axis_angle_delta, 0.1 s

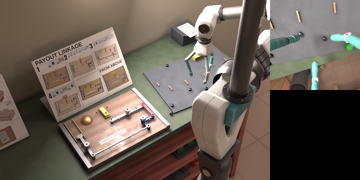R 351 -444 102, -1 0 -100, -92 -40 0, 76, tips 0 -45 200, 40 23 200, -37 22 199. Base. Camera -371 800 1395, 49 -53 -70, -76 -65 -4

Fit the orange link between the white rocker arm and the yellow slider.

position: -2.8 -8.2 0.0; rotation: -0.03 0.01 -1.00 15.0; gripper: 5.5; thumb: 0.0 1.2 0.0; index: -1.1 -0.6 0.0; middle: 1.0 -0.6 0.0
base: 0.0 0.0 0.0
